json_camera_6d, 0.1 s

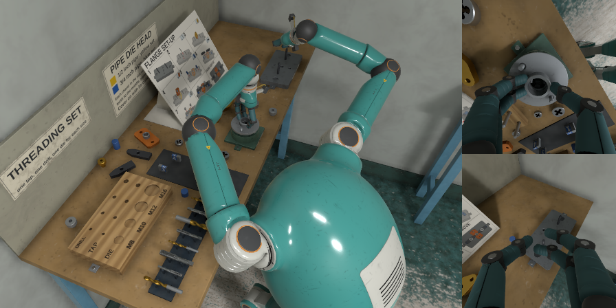R 206 -436 1448, -19 -12 97, 97 -20 16, 9, tips 0 -19 146, 12 17 147, -12 -2 138. L 53 -121 1327, -2 66 75, 44 68 -59, 34, tips 0 25 145, 12 -26 146, -12 -26 146. Base. Camera 980, 0 -67 -74
{"right": {"position": [0.206, -0.436, 1.448], "rotation": [-0.177, -0.972, -0.155, 0.966, -0.201, 0.161], "gripper": 0.009, "thumb": [0.000, -0.019, 0.146], "index": [0.012, 0.017, 0.147], "middle": [-0.012, -0.002, 0.138]}, "left": {"position": [0.053, -0.121, 1.327], "rotation": [0.898, -0.320, 0.302, 0.439, 0.680, -0.588], "gripper": 0.034, "thumb": [0.000, 0.025, 0.145], "index": [0.012, -0.026, 0.146], "middle": [-0.012, -0.026, 0.146]}, "base": [0.000, 0.000, 0.000]}

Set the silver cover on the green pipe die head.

{"right": {"position": [0.206, -0.436, 1.447], "rotation": [-0.177, -0.972, -0.155, 0.966, -0.201, 0.161], "gripper": 0.043, "thumb": [0.000, -0.031, 0.146], "index": [0.012, 0.030, 0.146], "middle": [-0.012, 0.029, 0.147]}, "left": {"position": [0.053, -0.120, 1.327], "rotation": [0.898, -0.319, 0.302, 0.439, 0.680, -0.588], "gripper": 0.036, "thumb": [0.000, 0.027, 0.145], "index": [0.012, -0.027, 0.146], "middle": [-0.012, -0.028, 0.146]}, "base": [0.000, 0.000, 0.000]}
